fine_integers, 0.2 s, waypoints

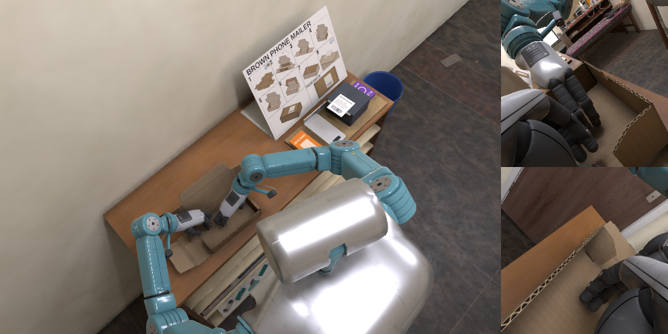R 420 -27 17, 10 1 -99, 2 100 1, 65, tips 14 6 124, 20 87 125, 4 86 125. L 445 77 34, -13 -13 -98, 13 98 -15, 14, tips 14 -32 124, 21 -61 126, 4 -61 125. Base. Camera -9 198 1223, 38 -29 -88, -69 -72 -6
41985,-2712,1717,301,30397,205,6491,1368,649,12388,2048,8681,12517,420,8599,12504,44468,7750,3423,-2080,-30092,2143,1445,1432,-3184,12447,2127,-6116,12552,352,-6142,12478,0,0,0

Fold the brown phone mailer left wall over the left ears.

41826,-2972,251,230,30504,374,6252,1560,882,12427,2122,8553,12564,397,8543,12569,43063,7831,3423,-1994,-30016,2157,1460,1500,-3182,12437,2132,-6167,12558,347,-6154,12476,-8,-13,-1
